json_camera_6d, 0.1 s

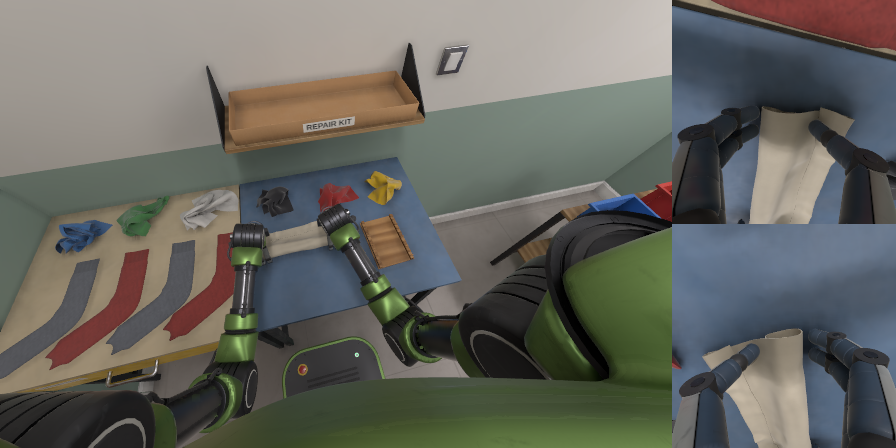R -18 51 910, 0 54 84, 20 83 -53, 54, tips 0 -36 145, 12 35 147, -12 35 147. L -259 99 879, 0 54 84, -34 -79 50, 54, tips 0 36 145, 12 -35 146, -12 -35 146. Base. Camera 1604, 0 -52 -85
{"right": {"position": [-0.018, 0.051, 0.910], "rotation": [0.980, -0.168, 0.105, 0.198, 0.828, -0.525], "gripper": 0.054, "thumb": [0.000, -0.036, 0.145], "index": [0.012, 0.035, 0.147], "middle": [-0.012, 0.035, 0.147]}, "left": {"position": [-0.259, 0.099, 0.879], "rotation": [-0.940, 0.289, -0.183, -0.342, -0.794, 0.503], "gripper": 0.054, "thumb": [0.000, 0.036, 0.145], "index": [0.012, -0.035, 0.146], "middle": [-0.012, -0.035, 0.146]}, "base": [0.000, 0.000, 0.000]}

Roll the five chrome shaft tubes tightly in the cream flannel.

{"right": {"position": [-0.018, 0.054, 0.914], "rotation": [0.980, -0.168, 0.106, 0.199, 0.828, -0.524], "gripper": 0.053, "thumb": [0.000, -0.036, 0.145], "index": [0.012, 0.035, 0.147], "middle": [-0.012, 0.035, 0.147]}, "left": {"position": [-0.258, 0.103, 0.884], "rotation": [-0.940, 0.288, -0.181, -0.341, -0.796, 0.500], "gripper": 0.054, "thumb": [0.000, 0.036, 0.145], "index": [0.012, -0.035, 0.146], "middle": [-0.012, -0.035, 0.146]}, "base": [0.000, 0.000, 0.000]}
